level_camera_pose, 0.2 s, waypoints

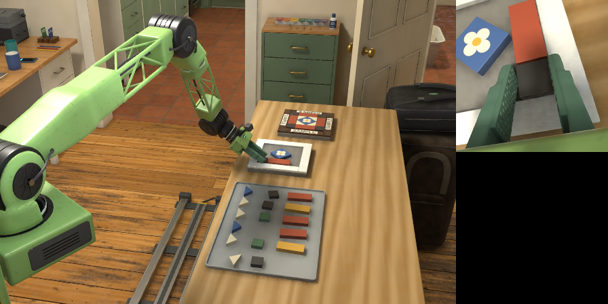R 127 1029 1778, 79 58 -19, -23 0 -97, 33. Base. Camera 1886, -1 49 87, 100 1 0
R532757694579558481477500403033 B500500500

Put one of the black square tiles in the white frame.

R532758694579558481477500403048
